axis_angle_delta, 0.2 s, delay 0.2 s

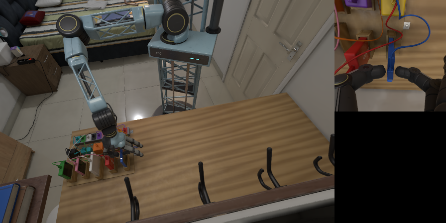R 683 -129 156, 21 12 -97, -48 88 0, 18, tips 0 -22 158, 30 115 165, 0 20 161, -30 113 166. Camera 904 253 1016, -54 -21 -81, -31 95 -4

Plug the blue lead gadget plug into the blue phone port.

position: 0.0 0.0 -0.1; rotation: 0.08 -0.88 -0.46 0.1; gripper: 1.5; thumb: 0.0 0.1 0.0; index: 0.0 1.0 -0.8; middle: 0.0 -0.1 0.0; ring: 0.0 1.1 -0.9
